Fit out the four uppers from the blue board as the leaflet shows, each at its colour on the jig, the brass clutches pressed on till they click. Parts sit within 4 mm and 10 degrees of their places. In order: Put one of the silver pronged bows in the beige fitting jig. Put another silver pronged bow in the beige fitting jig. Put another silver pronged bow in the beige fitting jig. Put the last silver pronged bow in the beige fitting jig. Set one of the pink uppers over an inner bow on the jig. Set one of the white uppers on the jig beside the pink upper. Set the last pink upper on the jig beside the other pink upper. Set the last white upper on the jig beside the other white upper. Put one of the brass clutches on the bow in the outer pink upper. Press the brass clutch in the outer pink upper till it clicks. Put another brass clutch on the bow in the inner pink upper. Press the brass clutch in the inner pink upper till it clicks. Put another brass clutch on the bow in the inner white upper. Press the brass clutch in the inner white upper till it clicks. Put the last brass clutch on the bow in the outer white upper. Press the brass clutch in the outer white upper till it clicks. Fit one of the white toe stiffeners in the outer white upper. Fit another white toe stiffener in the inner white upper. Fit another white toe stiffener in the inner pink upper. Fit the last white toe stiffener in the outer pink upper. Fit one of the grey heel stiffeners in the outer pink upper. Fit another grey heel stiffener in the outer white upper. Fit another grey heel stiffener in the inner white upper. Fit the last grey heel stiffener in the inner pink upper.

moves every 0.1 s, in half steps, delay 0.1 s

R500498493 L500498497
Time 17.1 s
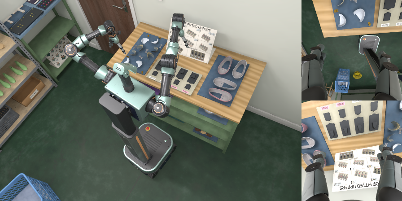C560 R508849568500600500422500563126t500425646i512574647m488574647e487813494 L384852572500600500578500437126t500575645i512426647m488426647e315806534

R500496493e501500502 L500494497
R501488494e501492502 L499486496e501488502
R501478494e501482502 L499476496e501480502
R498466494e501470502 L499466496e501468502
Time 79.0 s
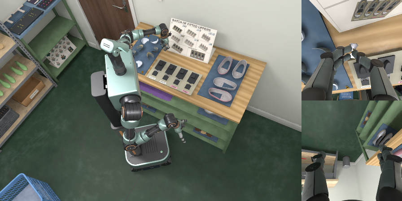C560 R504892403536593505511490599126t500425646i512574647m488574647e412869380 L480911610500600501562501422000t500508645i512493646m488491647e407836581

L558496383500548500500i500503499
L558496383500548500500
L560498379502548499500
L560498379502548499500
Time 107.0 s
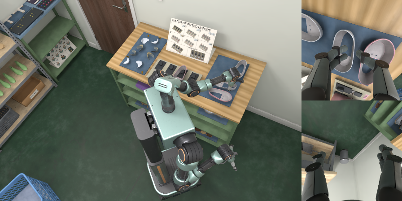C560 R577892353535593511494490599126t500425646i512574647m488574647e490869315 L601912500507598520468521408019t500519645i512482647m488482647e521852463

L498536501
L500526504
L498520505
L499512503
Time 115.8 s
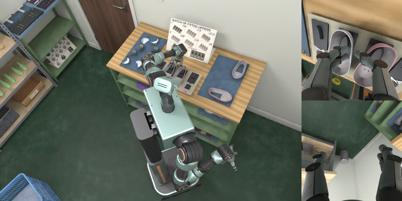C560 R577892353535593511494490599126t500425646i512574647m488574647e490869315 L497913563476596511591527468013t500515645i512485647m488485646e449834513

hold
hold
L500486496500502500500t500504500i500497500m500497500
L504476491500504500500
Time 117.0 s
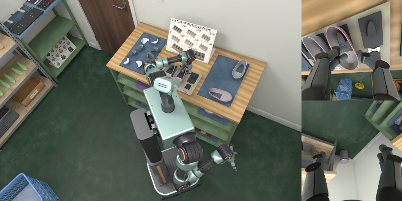C560 R577892353535593511494490599126t500425646i512574647m488574647e490869315 L519907539487598513555518419020t500519645i512482647m488482647e450840509

L585496401497570495500
L583498402498570496500
L583498402500570496500
L584498404500568496500
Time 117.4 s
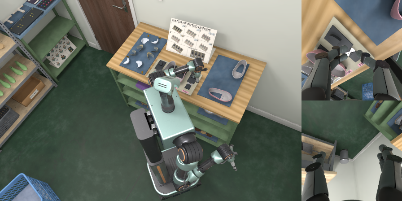C560 R577892353535593511494490599126t500425646i512574647m488574647e490869315 L538907519497599515510515402020t500519645i512482647m488482647e461857494

L583498402503570496500
L578498407505566497500
L569500418505558497500
L561504429505552497500
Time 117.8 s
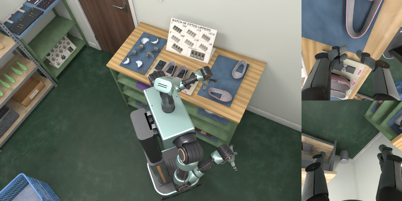C560 R577892353535593511494490599126t500425646i512574647m488574647e490869315 L555907499507599516463517409020t500519645i512482647m488482647e475869472

L546510445505542497500
L533512459504530498500
L519514475504518498500
L510512488502510499500
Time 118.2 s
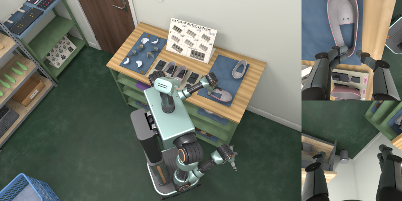C560 R577892353535593511494490599126t500425646i512574647m488574647e490869315 L565909488513598516440520423020t500519645i512482647m488482647e484871456

L502508495
L501502497
hold
hold
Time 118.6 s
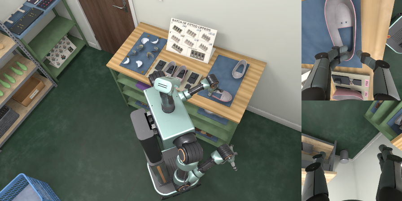C560 R577892353535593511494490599126t500425646i512574647m488574647e490869315 L566911487513598516438521425020t500519645i512482647m488482647e484871453

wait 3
L496500502
hold
L496500502
hold
hold
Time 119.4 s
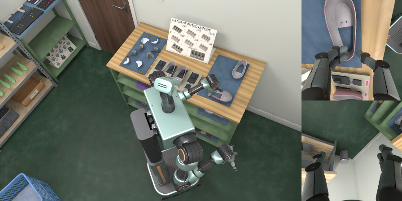C560 R577892353535593511494490599126t500425646i512574647m488574647e490869315 L566911488513598516438521425020t500519645i512482647m488482647e484871454

L496504497
L495514494
L497526495
L498534496
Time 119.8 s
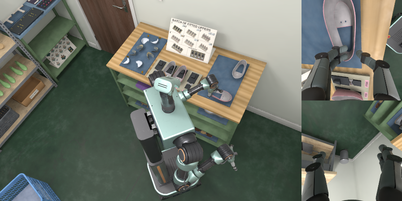C560 R577892353535593511494490599126t500425646i512574647m488574647e490869315 L565913487513598516438521425020t500519645i512482647m488482647e484871453

L500536500
L501530502500502500500
L500520504
L499512503
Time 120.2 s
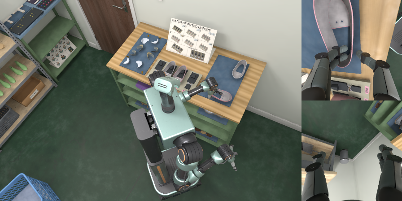C560 R577892353535593511494490599126t500425646i512574647m488574647e490869315 L566920487513598516437521425020t500519645i512482647m488482647e483872453

L498506501
hold
hold
Lt500497500i500505500m500504500
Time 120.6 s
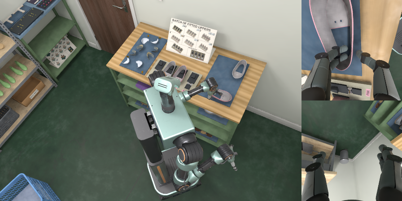C560 R577892353535593511494490599126t500425646i512574647m488574647e490869315 L566922487513598516437521425020t500519645i512482647m488482647e483872453

Lt500496500m500505500
Li500505500
Lt500496500i500506500m500505500
Lt500496500i500505500m500505500
